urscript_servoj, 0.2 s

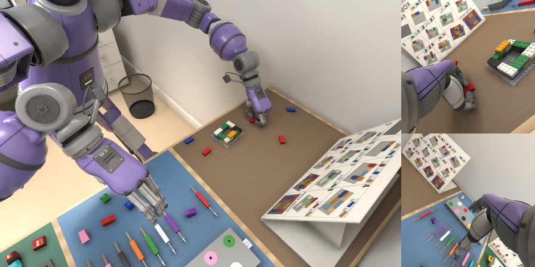R joints 69 62 -34 143 -129 97 -119, 419 -206 225, 0 0 -100, 100 0 0, 96, tips 15 -12 123, 21 106 124, 4 106 125, -13 107 122. L joints 45 65 -39 99 65 -38 -5, 479 310 -2, 0 0 -100, -88 48 0, 7, tips 18 -30 107, 18 -60 108, 6 -43 74, -10 -40 66. Torso joints 404. Base. Camera 658 -331 655, -37 55 -75, 85 52 -4
servoj([1.2094, 1.0837, -0.5908, 2.5019, -2.2537, 1.6864, -2.0855]) # right
rq_move(0) # right
set_thumb([0.015, -0.012, 0.123]) # right
set_index([0.021, 0.106, 0.124]) # right
set_middle([0.004, 0.106, 0.125]) # right
set_ring([-0.013, 0.107, 0.122]) # right
servoj([0.7862, 1.1354, -0.6892, 1.7364, 1.1347, -0.6655, -0.0831]) # left
rq_move(237) # left
set_thumb([0.018, -0.030, 0.107]) # left
set_index([0.018, -0.060, 0.108]) # left
set_middle([0.006, -0.043, 0.074]) # left
set_ring([-0.010, -0.040, 0.066]) # left
set_torso([0.404])
set_base([0.000, 0.000, 0.0000])

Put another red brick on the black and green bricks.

servoj([0.7863, 1.1366, -0.6887, 1.7375, 1.1362, -0.6656, -0.0839]) # left
rq_move(251) # left
set_thumb([0.018, -0.033, 0.107]) # left
set_index([0.019, -0.054, 0.108]) # left
set_middle([0.006, -0.044, 0.074]) # left
set_ring([-0.010, -0.041, 0.065]) # left
set_base([0.000, 0.000, -0.0001])
